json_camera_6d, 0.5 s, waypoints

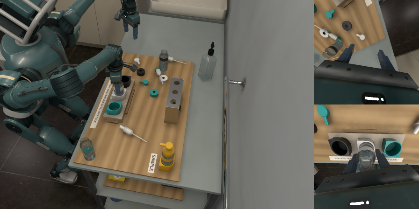R -186 -87 1210, -3 62 78, 7 78 -62, 52. L -138 -375 1331, -3 63 77, -64 -61 47, 70. Base. Camera 1004, 3 -63 -78
{"right": {"position": [-0.186, -0.087, 1.210], "rotation": [0.997, -0.040, 0.067, 0.073, 0.782, -0.620], "gripper": 0.052}, "left": {"position": [-0.138, -0.375, 1.331], "rotation": [-0.772, 0.478, -0.419, -0.635, -0.609, 0.475], "gripper": 0.070}, "base": [0.000, 0.000, 0.000]}

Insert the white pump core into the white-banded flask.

{"right": {"position": [-0.184, -0.103, 1.159], "rotation": [1.000, -0.016, -0.007, 0.008, 0.771, -0.637], "gripper": 0.030}, "left": {"position": [-0.138, -0.376, 1.330], "rotation": [-0.772, 0.478, -0.419, -0.635, -0.609, 0.475], "gripper": 0.070}, "base": [0.000, 0.000, 0.000]}
